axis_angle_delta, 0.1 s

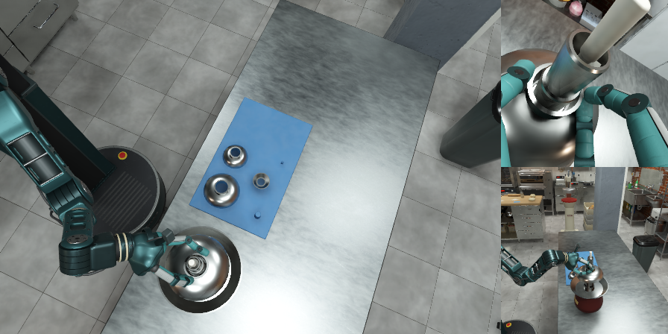R 712 -60 1188, 86 8 -51, 12 -99 6, 37, tips 0 -66 155, 7 4 151, -6 4 151. Base. Camera 802 -28 2019, -15 31 -94, 82 58 6

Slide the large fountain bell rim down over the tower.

position: -0.1 0.0 -1.3; rotation: 0.53 0.76 0.37 0.1; gripper: 2.2; thumb: 0.0 0.8 0.1; index: -0.3 -0.2 -0.2; middle: 0.9 -0.5 -0.6
base: 0.0 0.0 0.0
